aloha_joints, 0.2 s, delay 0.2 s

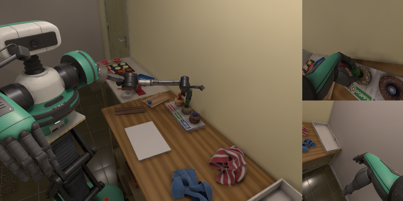R joints -5 132 36 100 117 -71 33, 444 -268 537, 1 0 -100, 100 0 1, 96, tips 15 -12 123, 21 106 124, 4 106 125, -13 107 122, -28 104 102. L joints 32 52 -7 60 10 -89 80, 427 689 122, 1 3 -100, 20 -98 -3, 17, tips 13 -29 124, 25 -62 126, 5 -60 124, -10 -41 58, -21 -41 53. Torso joints 372. Base. Camera 785 -367 841, -44 71 -55, 85 53 0
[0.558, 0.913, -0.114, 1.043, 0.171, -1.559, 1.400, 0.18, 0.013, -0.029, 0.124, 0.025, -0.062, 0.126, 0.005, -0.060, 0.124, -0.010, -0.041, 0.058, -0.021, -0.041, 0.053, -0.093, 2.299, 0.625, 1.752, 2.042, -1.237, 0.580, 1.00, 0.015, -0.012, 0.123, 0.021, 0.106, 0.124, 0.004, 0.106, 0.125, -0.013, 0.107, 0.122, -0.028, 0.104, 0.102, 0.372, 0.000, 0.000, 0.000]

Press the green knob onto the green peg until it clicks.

[0.560, 0.919, -0.111, 1.058, 0.179, -1.588, 1.386, 0.03, 0.016, -0.042, 0.121, 0.023, -0.054, 0.123, 0.006, -0.058, 0.123, -0.011, -0.042, 0.056, -0.021, -0.042, 0.051, -0.092, 2.301, 0.627, 1.749, 2.044, -1.239, 0.579, 1.00, 0.015, -0.012, 0.123, 0.021, 0.106, 0.124, 0.004, 0.106, 0.125, -0.013, 0.107, 0.122, -0.028, 0.104, 0.102, 0.372, 0.000, 0.000, 0.000]
